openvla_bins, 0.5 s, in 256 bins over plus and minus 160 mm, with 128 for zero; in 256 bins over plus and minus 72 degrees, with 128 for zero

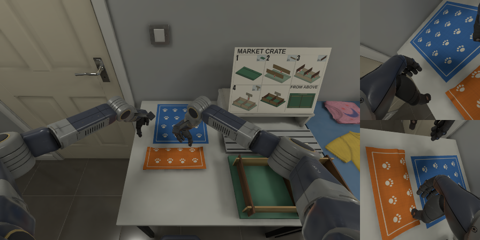R 25 98 770, 22 80 57, -68 -29 68, 38, tips 15 20 124, 21 73 126, 4 73 126, -13 74 122, -28 76 109. L -173 40 800, -1 74 68, -21 66 -72, 62, tips 15 -8 124, 21 -86 126, 4 -85 126, -13 -86 121, -27 -88 109. Base. Head 0 50. Camera 728, 0 -64 -77

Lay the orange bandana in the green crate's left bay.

98 157 121 139 75 99 100 128 128 128 128 128 128 128 128 128 128 128 128 128 128 128 119 120 130 139 132 130 166 128 128 128 128 128 128 128 128 128 128 128 128 128 128 128 128 128 128 128 128
